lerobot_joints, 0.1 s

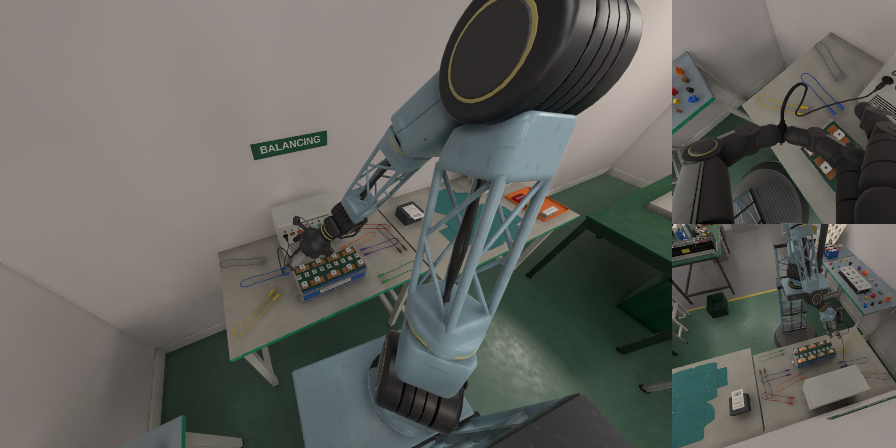R joints 39 15 40 142 73 33 -26, 505 169 320, 22 65 -73, 79 -55 -26, 4, tips 0 -17 159, 30 95 175, 0 11 161, -30 96 176. Torso joints 600. Camera 17 177 954, 67 -23 -71, -33 -94 0
{"j1.pos": 38.6, "j2.pos": 15.4, "j3.pos": 40.0, "j4.pos": 142.4, "j5.pos": 73.1, "j6.pos": 32.8, "j7.pos": -26.2, "grip.pos": 3, "thumb_x.pos": 0.0, "thumb_y.pos": -16.6, "thumb_z.pos": 158.5, "index_x.pos": 30.3, "index_y.pos": 95.3, "index_z.pos": 175.5, "middle_x.pos": 0.0, "middle_y.pos": 10.6, "middle_z.pos": 161.0, "ring_x.pos": -30.3, "ring_y.pos": 95.8, "ring_z.pos": 175.6, "t1.pos": 599.7}

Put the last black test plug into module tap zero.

{"j1.pos": 42.7, "j2.pos": 22.8, "j3.pos": 40.4, "j4.pos": 143.6, "j5.pos": 81.4, "j6.pos": 33.8, "j7.pos": -47.3, "grip.pos": 0, "thumb_x.pos": 0.0, "thumb_y.pos": 2.4, "thumb_z.pos": 145.5, "index_x.pos": 30.3, "index_y.pos": 94.3, "index_z.pos": 176.5, "middle_x.pos": 0.0, "middle_y.pos": -19.3, "middle_z.pos": 138.0, "ring_x.pos": -30.3, "ring_y.pos": 94.8, "ring_z.pos": 176.6, "t1.pos": 599.6}
